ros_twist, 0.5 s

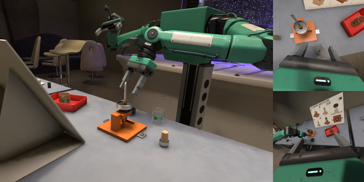R 537 -165 324, 69 63 -36, 57 -77 -28, 110. L 642 190 110, 50 -3 -87, -5 -100 1, 75. Camera 1006 665 275, -62 -74 -28, -78 63 6

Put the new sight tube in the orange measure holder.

right_twist: {linear: {x: 0.000, y: 0.001, z: 0.000}, angular: {x: 0.00, y: 0.00, z: 0.00}}
right_gripper: {position: 0.110}
left_twist: {linear: {x: -0.129, y: 0.163, z: -0.029}, angular: {x: 0.01, y: 0.02, z: 0.21}}
left_gripper: {position: 0.075}
